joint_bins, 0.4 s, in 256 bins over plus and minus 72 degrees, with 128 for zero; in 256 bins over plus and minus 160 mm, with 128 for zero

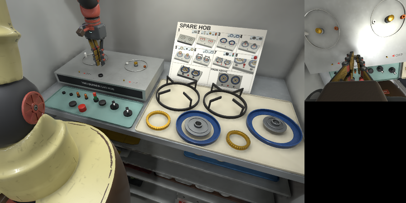R joints -13 20 32 85 1 44 24, 609 135 948, -2 1 -100, -22 -98 -1, 9. Torso joints 250. Base. Camera -120 -295 1381, 73 17 -66, 22 -98 -1

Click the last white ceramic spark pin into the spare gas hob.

141 142 121 111 128 138 115 0 128 128 128 128
